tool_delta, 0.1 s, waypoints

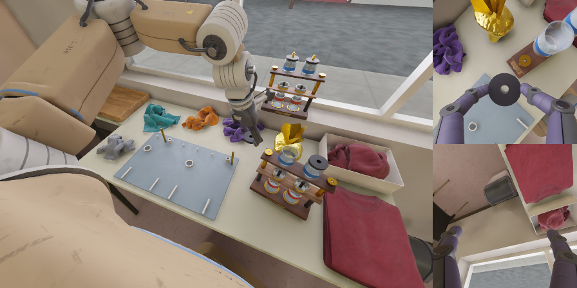R 603 256 19, 32 91 26, -63 0 77, 126, tips 0 -74 146, 0 74 147. L 108 370 364, 32 94 13, 37 0 -93, 43, tips 0 30 145, 0 -30 146. Base. Head 36 48. Camera 626, 0 74 67, 100 0 0

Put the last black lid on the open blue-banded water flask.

R500499500500501500500t500500500i500500500 L568565497490500527485t500482495i500526493 B500501500 E496500
